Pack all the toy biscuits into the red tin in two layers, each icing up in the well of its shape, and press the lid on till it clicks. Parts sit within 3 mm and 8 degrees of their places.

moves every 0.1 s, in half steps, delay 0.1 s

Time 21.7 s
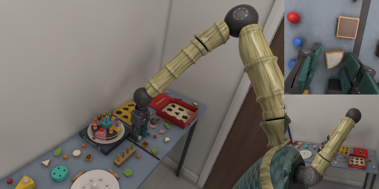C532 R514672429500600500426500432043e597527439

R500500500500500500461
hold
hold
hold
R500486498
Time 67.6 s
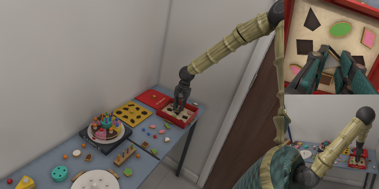C532 R574665486500600500419500559022e634516434

hold
R500508498
R500518498
R500520498
R498516500
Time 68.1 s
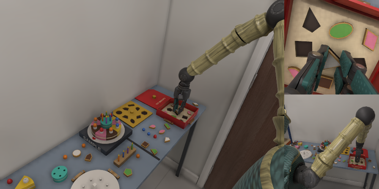C532 R574667485500600500419500559022e632516435

R500512498
R500510498
R500508500
R498504500
R498504500
hold
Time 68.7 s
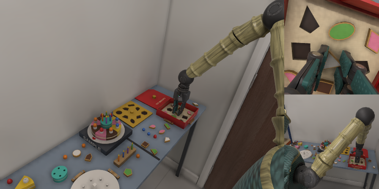C532 R574670485500600500419500559022e630518437

hold
hold
R500498498500500502510
hold
hold
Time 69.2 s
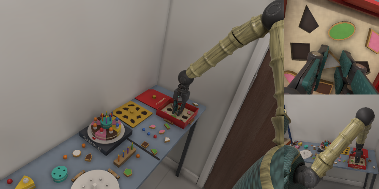C532 R574671485500600500419500559023e630518437

hold
hold
hold
R500486500
R498468498500500498500e513486487
R493446488500502498500e515472473
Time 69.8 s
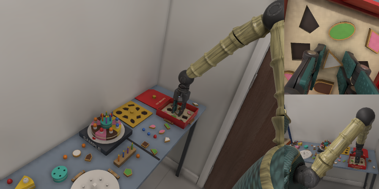C532 R574670486499600500419499559033e631518437

R487432477500504500514e512462459
R474432459500510500500e498456450
R461446440500514500500e478456449
R450470421500516498500e454460452
R444490411500516498500
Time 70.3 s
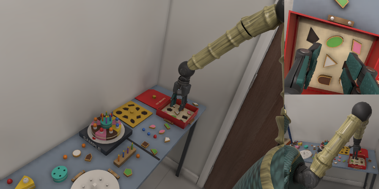C532 R568654477499600501423499564047e632507425

R440498407500516500500
R441500405498518502500e434474453
R441500403498518502500e440478455
R439500405498516500500e436480451
R437500405498516500500e435482447
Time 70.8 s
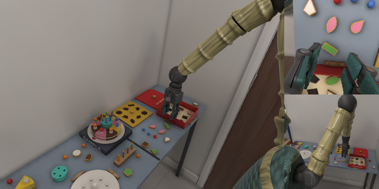C532 R553653452500600501435499576047e613499411

R439498405500516500500e437484445
R441498405500518502500
R441500405498518502500
R439500405498516502500
R439500405498516502500e449494441
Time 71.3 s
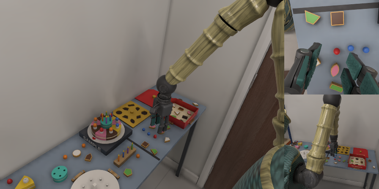C532 R536653426500600501448499585047e594494394

R439498405498516500500e451496442
R438498407498516500500e451498438
R438498407500516502500e453500436
R439500405500518502500e457502434
R439498405498518502500
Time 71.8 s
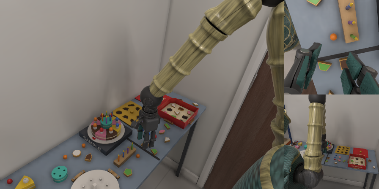C532 R519653400501600501462499592047e579493375

R442500411498516502500
R450500425498514502500
R461504442498514502500
R476508465
R487510483498504502500
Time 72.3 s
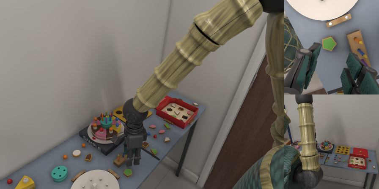C532 R506653378500600501476499597047e568495357

R494506494
hold
R500498500500500500500
hold
R498502500e500502508
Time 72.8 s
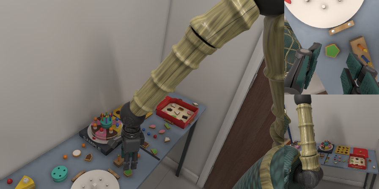C532 R504654376500600500478500598047e567496356

R500514500500496500500e491506514
R500526500500494500500e481512513
R500530500
R500530500
R500530500
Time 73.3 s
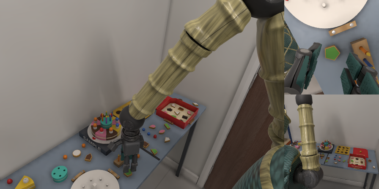C532 R504659376500600500475500597046e563498358

R500530500
R500524498
R502518498
R500508500
hold
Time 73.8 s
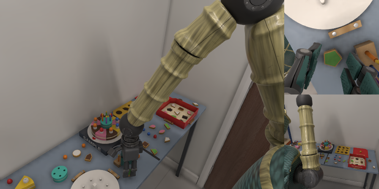C532 R504666376500600500476500597047e558502359

hold
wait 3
R502502500
hold
hold
hold
